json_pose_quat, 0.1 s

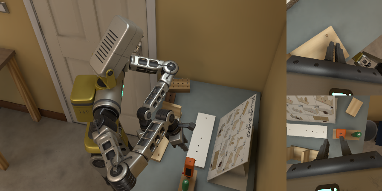R 397 -250 318, 42 0 -91, 0 -100 0, 31. L 241 -99 68, 15 -34 -93, -92 -40 0, 6. Base. Camera 302 -1019 1445, -6 69 -73, 100 4 -5
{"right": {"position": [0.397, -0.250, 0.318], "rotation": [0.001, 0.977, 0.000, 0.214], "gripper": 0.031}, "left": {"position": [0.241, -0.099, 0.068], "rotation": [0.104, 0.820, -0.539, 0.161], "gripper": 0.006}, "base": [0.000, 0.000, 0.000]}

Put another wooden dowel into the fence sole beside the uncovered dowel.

{"left": {"position": [0.240, -0.098, 0.054], "gripper": 0.000}}
